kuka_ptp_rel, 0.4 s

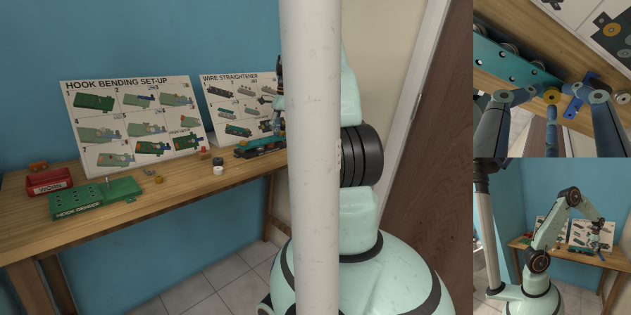R joints 52 26 92 10 55 44, 316 -410 61, 0 -1 -100, -18 -98 1, 37, tips 0 -26 146, 23 13 146, -23 13 146. Torso joints 200. Base. Camera -162 439 364, 59 -70 -41, -76 -65 2

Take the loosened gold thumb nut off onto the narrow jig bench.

PTP_REL {A1 -0.12, A2 -0.14, A3 0.25, A4 -0.32, A5 -0.41, A6 -0.61}
GRIP(25.0)
SET_thumb({thumb_x 0.0, thumb_y 7.4, thumb_z 0.5})
SET_index({index_x -5.6, index_y -3.4, index_z 0.1})
SET_middle({middle_x 5.7, middle_y -2.8, middle_z 0.1})
